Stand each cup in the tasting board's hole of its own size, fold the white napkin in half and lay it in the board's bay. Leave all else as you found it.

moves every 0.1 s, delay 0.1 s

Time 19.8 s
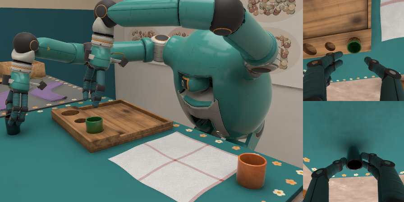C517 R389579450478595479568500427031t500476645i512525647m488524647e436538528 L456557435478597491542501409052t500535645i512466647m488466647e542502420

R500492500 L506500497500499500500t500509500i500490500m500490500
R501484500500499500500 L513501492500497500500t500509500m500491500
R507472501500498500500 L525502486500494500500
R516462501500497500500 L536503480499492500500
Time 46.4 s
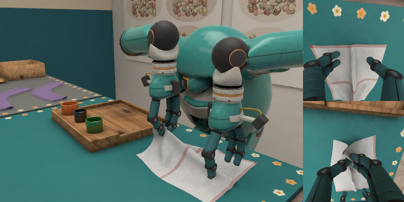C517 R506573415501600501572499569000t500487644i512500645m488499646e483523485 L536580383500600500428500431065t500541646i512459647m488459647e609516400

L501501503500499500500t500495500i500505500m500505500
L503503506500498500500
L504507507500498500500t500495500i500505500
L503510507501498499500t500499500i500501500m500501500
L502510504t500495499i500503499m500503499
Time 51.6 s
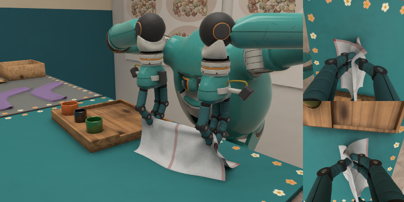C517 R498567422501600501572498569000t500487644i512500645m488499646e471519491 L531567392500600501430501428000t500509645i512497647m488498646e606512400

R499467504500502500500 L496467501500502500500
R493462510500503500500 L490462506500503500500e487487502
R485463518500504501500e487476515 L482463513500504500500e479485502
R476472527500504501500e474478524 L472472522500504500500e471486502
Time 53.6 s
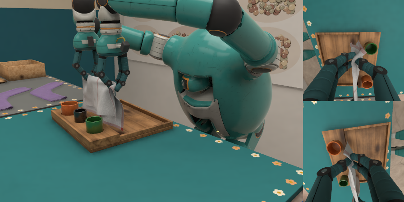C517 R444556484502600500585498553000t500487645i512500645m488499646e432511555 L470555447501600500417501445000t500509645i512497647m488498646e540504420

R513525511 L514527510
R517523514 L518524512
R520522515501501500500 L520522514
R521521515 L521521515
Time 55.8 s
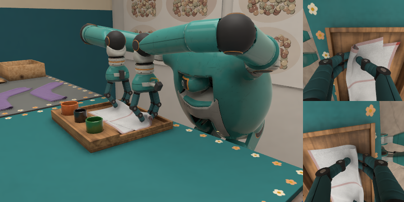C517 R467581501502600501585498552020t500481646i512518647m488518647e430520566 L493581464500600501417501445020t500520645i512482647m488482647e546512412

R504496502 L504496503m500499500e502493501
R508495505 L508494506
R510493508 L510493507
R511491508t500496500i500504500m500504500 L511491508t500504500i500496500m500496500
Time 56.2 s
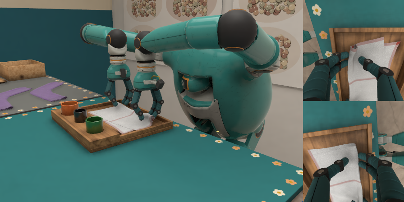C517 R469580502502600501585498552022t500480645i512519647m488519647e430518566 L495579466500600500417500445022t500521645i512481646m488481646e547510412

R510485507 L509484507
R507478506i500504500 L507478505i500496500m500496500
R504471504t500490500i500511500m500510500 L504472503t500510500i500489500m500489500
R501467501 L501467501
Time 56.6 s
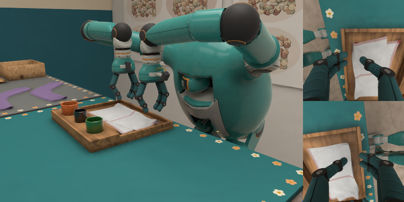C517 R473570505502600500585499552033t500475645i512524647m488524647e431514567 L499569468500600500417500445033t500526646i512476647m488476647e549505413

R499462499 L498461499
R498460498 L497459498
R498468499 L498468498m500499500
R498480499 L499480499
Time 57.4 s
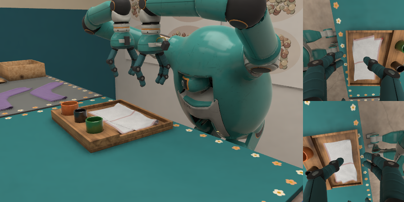C517 R472552504502600500585498552047t500467645i512532647m488532647e433508566 L498551468500600501417501445048t500533646i512468647m488468647e552497415

L499501500t500499500
L498506496501499498500t500496499i500503499m500503499
L497512491502498496500t500499500i500501500m500501500
L494523482505496493500
L491532475507495491500e498523490
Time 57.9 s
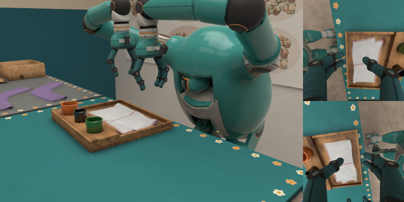C517 R472552504502600500585498552048t500467645i512532647m488532647e433508566 L497557464506600504419507442045t500531645i512469646m488469646e551502413

L490537471508494489500e497525491
L491536472508494490500
L493527479506496492500
L496516487503498495500
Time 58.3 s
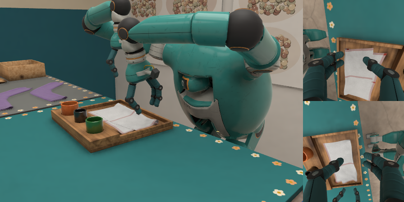C517 R472552504502600500585498552048t500467645i512532647m488532647e433508566 L493571453520597517426526438046t500532645i512469646m488469646e549512410

L498507494501499498500
hold
L500500500
hold
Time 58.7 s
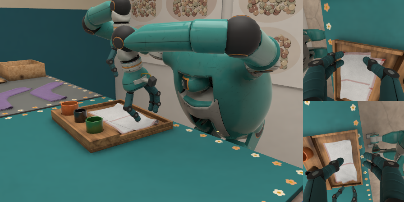C517 R472552504502600500585498552048t500467645i512532647m488532647e433508566 L493573451521596518427528438046t500532645i512469646m488469647e549514410

hold
L499506500
L499512500
L500515500
L500515500
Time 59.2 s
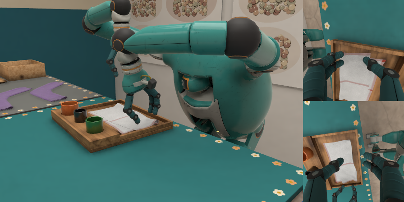C517 R472552504502600500585498552048t500467645i512532647m488532647e433508566 L492577451521596518427528438046t500532645i512469646m488469647e548516410

L500513500
L500509501
hold
hold
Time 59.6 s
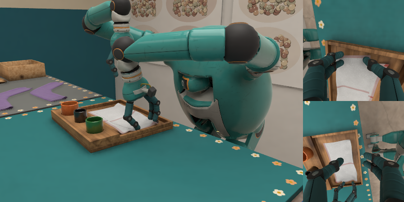C517 R472552504502600500585498552048t500467645i512532647m488532647e433508566 L492580451521596518427527438045t500531645i512469646m488469647e548518409

L498502498
L495501496t500501500
L493501494t500503501
L492501494
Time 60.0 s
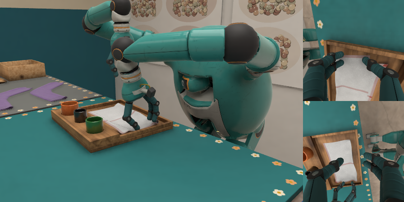C517 R472552504502600500585498552048t500467645i512532647m488532647e433508566 L491580450521596518427527438044t500530645i512469646m488469647e547518410

L492501494
L491501493t500504501
L492501493
L493501494t500505501
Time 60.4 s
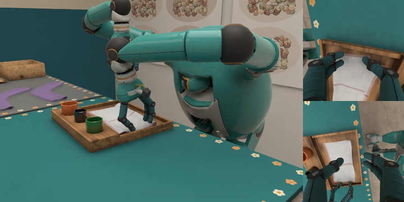C517 R472552504502600500585498552048t500467645i512532647m488532647e433508566 L487580447521596518427528438044t500530645i512469646m488469647e545519411

hold
hold
hold
L497501497t500505500
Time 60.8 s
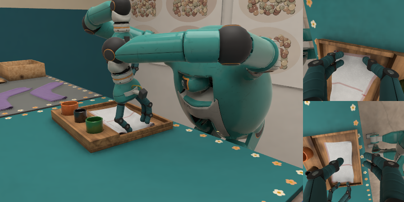C517 R472552504502600500585498552048t500467645i512532647m488532647e433508566 L486580446521596518427527438045t500531646i512469646m488469647e545519411

L494501495t500506500
L494502495
L494502496t500504501
hold
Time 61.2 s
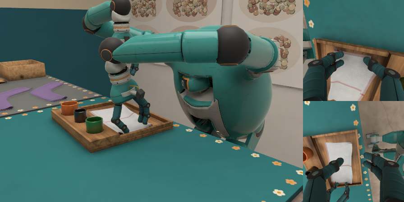C517 R472552504502600500585498552048t500467645i512532647m488532647e433508566 L484580445521596518427527438047t500533645i512469646m488469647e543519412

hold
hold
L500495499
L500488500t500509501i500496500m500495500
L503479502499500501500t500506500i500495500
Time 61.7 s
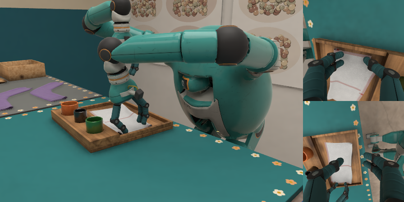C517 R472552504502600500585498552048t500467645i512532647m488532647e433508566 L484578444521596518427528438051t500536646i512468646m488468647e543518413

L507471505498501503500t500502499
L511462508496502505500t500498499
L514458511495503506500
L516458512495504506500
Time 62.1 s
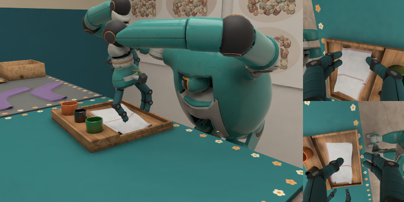C517 R472552504502600500585498552048t500467645i512532647m488532647e433508566 L488563447515598512423519438056t500538645i512464646m488464646e548509412

L514463511496503506500e516474501
L510473508497502505500
L506483504498502503500
L503492502
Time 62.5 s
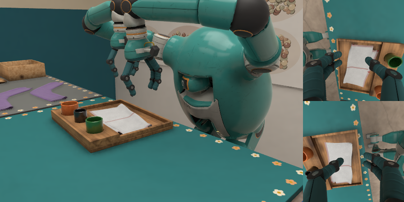C517 R472552504502600500585498552048t500467645i512532647m488532647e433508566 L492551451508600506420510441056t500537645i512464646m488464646e554501412

hold
hold
hold
hold
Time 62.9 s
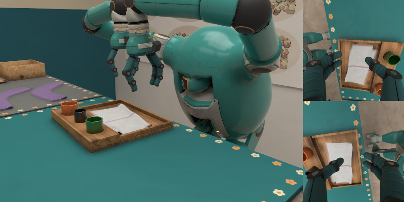C517 R472552504502600500585498552048t500467645i512532647m488532647e433508566 L493550451508600506420510441056t500537645i512464646m488464646e554501412

hold
hold
hold
hold
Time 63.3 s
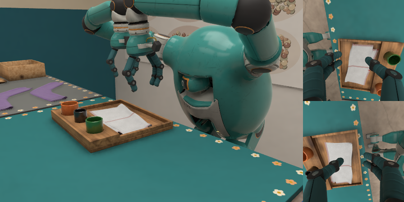C517 R472552504502600500585498552048t500467645i512532647m488532647e433508566 L493550451508600506420510441056t500537645i512464646m488464646e554501412

hold
hold
hold
hold
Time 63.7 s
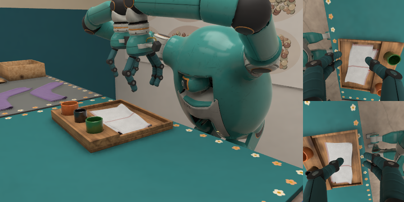C517 R472552504502600500585498552048t500467645i512532647m488532647e433508566 L493550451508600506420510441056t500537645i512464646m488464646e554501412

done
